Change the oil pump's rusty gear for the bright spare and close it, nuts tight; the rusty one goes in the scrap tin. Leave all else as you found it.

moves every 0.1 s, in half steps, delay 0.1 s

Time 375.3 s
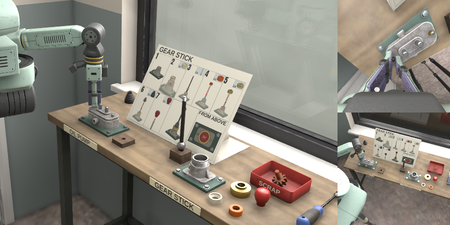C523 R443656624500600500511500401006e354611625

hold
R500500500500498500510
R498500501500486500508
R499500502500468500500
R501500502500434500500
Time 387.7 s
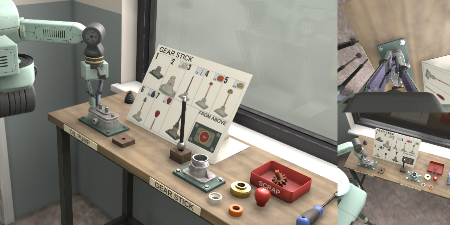C523 R443656625500600500592500539008e352598621

R499500498500618500500
R499500498501618502500
R499500498501620502500
R499500498500620500500
R498500499500616500500
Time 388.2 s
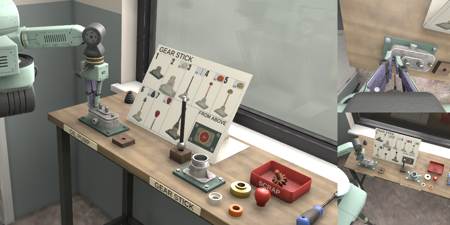C523 R443656624500600500575500434007e354609624

R498500499500606500500
R500498500500588500510
R500498500500540500507
R501500502500490500500e499488498
R499502502500438500500
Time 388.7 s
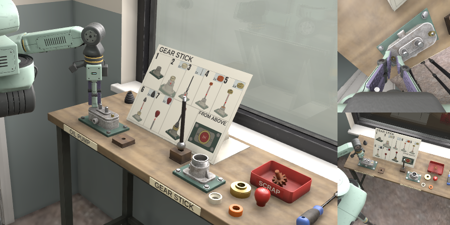C523 R443656624501600500517500401014e355616626

R498500501500400500500
R499500498500386500500
R502500499500380500500
R501500502500382500500
R500498500499384498500
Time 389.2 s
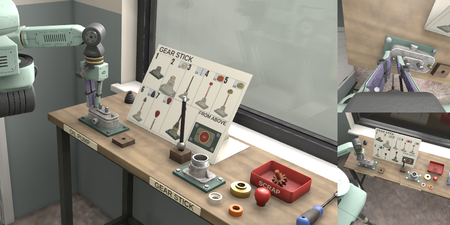C523 R443656624500600501591500458014e353608624

R500498500499384498500
R500500500500384500500
R500500500500392500500e498456486
R500500500499410498486
R500500500499460498500
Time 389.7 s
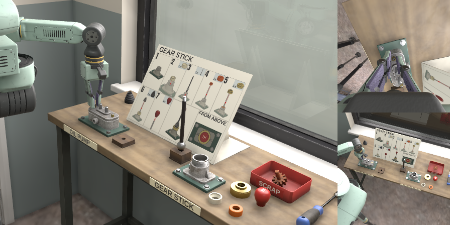C523 R443656625500600501583500556014e353598621

R501500502500510500500
R500500500500564500500
R499500498500600500500
R499500498500618500500
R499500498501620502500
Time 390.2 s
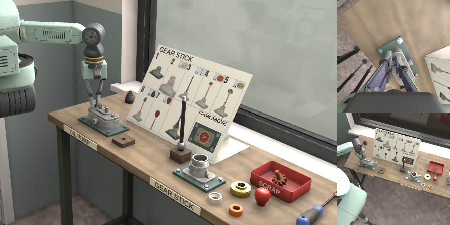C523 R443656625501600500598499518007e352600622

R499498498501618502500
R499498498500616500500
R499498498500618500500e501518504
R499498498500618500500e499494498
R498498499500610500500
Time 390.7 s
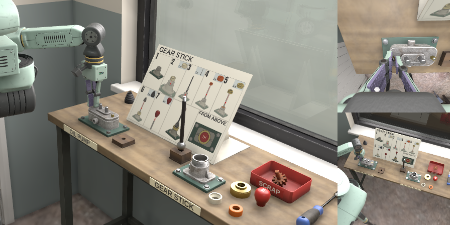C523 R443656624500600500559500419007e353610624

R498498501500590500500
R500498500501552502500
R500498500500518500500
hold
R500498500500500500500
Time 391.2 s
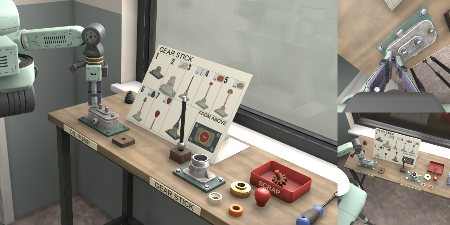C523 R443656624500600500509500400006e354612625

R500498500500498500510
R500498500500490500508
R500498500500476500500
R501500502500440500500e498474494
R501502502500404500500
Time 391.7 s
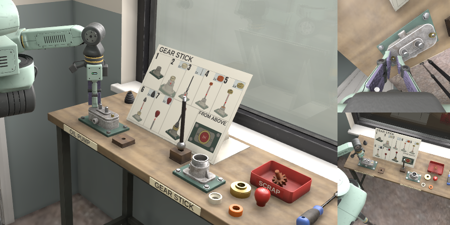C523 R443656624500600500524500403015e354611625

R498502501500386500500
R498500501500380500500
R500498500500382500500
R502500499500380500500
R500500500499384498500e497454482
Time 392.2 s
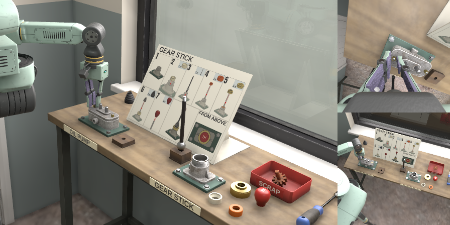C523 R443656624500600500597500475014e353601622

R498500501499386498500
R498500501500402500500
R500500500500430500485e501488496
R500500500500462500500
hold
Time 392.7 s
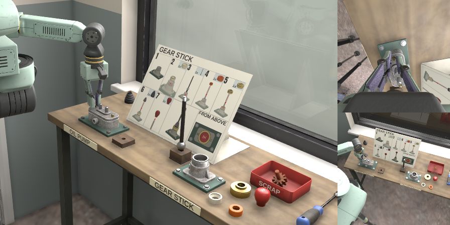C523 R443656625500600500583500556010e352592619

hold
R498498499500500500500
hold
hold
hold
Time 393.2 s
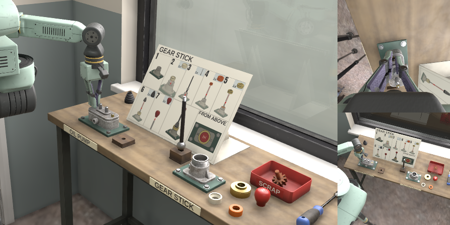C523 R443656625501600501581499559007e352592618

R499498498499514502500
R499498498499528502500
R499498498500550500500
R499498498500570500500
R499498498500578500500
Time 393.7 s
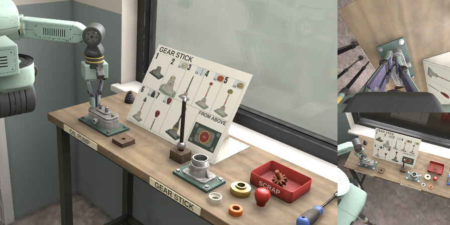C523 R443656625500600500594500535006e352594620

R499498498500576500500
R499498498500558500500
R499498498500538500500
R500498500500520500500
hold
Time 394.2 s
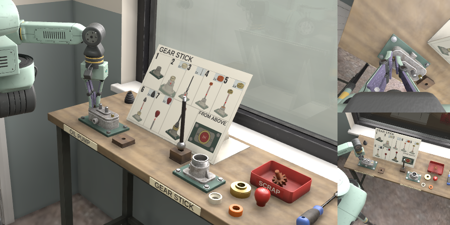C523 R443656625500600500599500483006e352601622

hold
R500498500500510500500
R499498498500522500500
R499498498500544500500
R499498498500566500500
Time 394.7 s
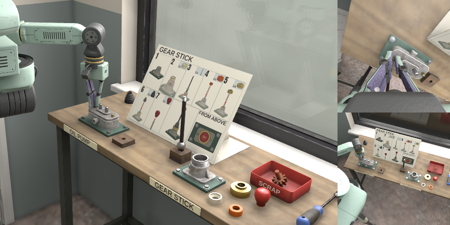C523 R443656624500600500596500471006e353602622

R499498498500576500500
R499498498500580500500
R499498498501578502500
R499498498501576502500
R500498500500556500500
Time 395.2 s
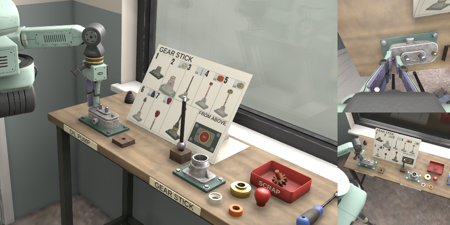C523 R443656624500600501554501416007e353609624

R500498500500534500500
R500498500500518500500
hold
hold
R500498500500500500510
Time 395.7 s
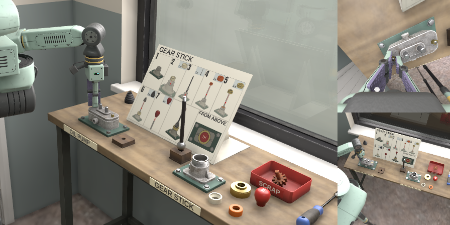C523 R443656624500600500534500406008e354612625

R500498500500500500507
hold
hold
hold
hold
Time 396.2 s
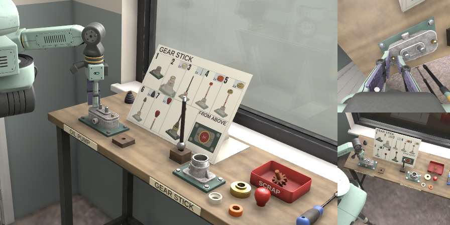C523 R443656624500600500534500406018e354611625

hold
hold
R500502500
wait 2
R500488500
R500470500500500500540
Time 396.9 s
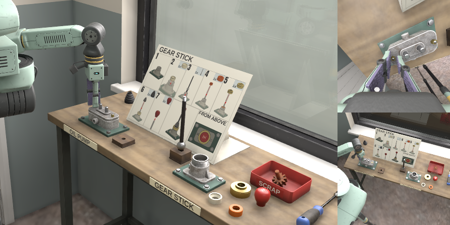C523 R443656624500600500534500406015e354611625

R497444497500500500540
R489424491500500500540e497452489
R471418473500500500540e475424466
R455424455500500500540e459432454
R445428443498500501533e455456455
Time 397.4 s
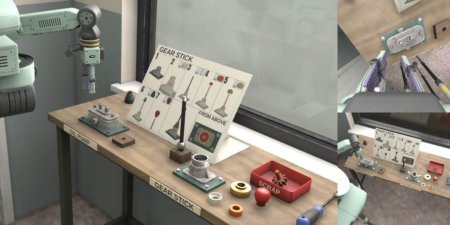C523 R438638620500600501534501406042e352601621

R446432445498500501500e459474460
R453442454e467480466
R462454463e475486474
R474470476e484490482
R485484486
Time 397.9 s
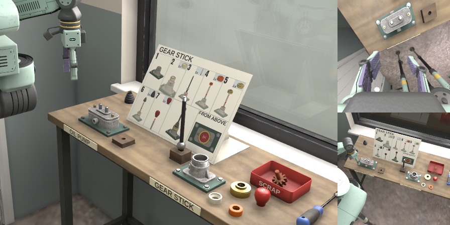C523 R426622608501600501534501406070e341592611

R494494493
hold
hold
hold
hold
hold
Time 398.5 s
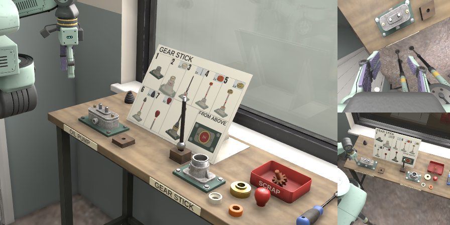C523 R425621607500600500534500406070e340592610

R500502500
hold
hold
hold
hold
hold
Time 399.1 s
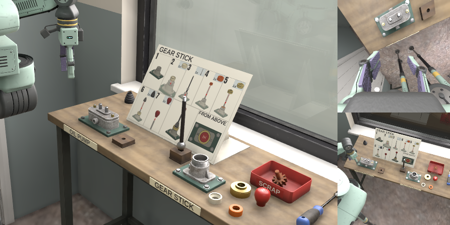C523 R425621607500600500534500406070e340592610

hold
hold
hold
hold
hold
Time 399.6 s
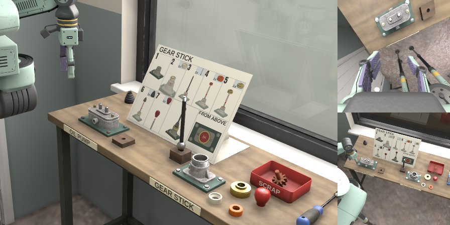C523 R425621607500600500534500406070e340592610

done
